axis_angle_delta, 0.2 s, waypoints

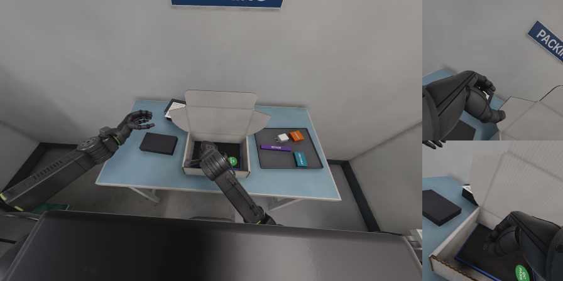R 407 66 113, 10 29 -95, 99 -4 10, 4, tips 13 28 105, 17 40 105, 3 49 106, -10 47 102, -23 47 92. L 479 265 236, 41 -88 -25, -91 -42 0, 44, tips 12 -12 105, 18 -68 105, 3 -68 105, -10 -69 102, -24 -70 92. Base. Head 4 58. Camera 121 7 680, 53 3 -85, 6 -100 0

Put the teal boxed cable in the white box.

right position: 0.1 -1.1 0.1; rotation: 0.05 -0.28 -0.96 0.3; gripper: 1.3; thumb: 0.0 -0.4 0.0; index: 0.1 1.6 0.1; middle: 0.0 0.6 0.0; ring: 0.0 0.7 0.0; little: 0.0 0.6 0.0
left position: 0.0 0.0 0.1; rotation: 0.63 -0.34 -0.70 0.8; thumb: 0.0 0.0 0.0; index: 0.0 0.0 0.0; middle: 0.0 0.0 0.0; ring: 0.0 0.0 0.0
base: 0.0 0.0 0.0
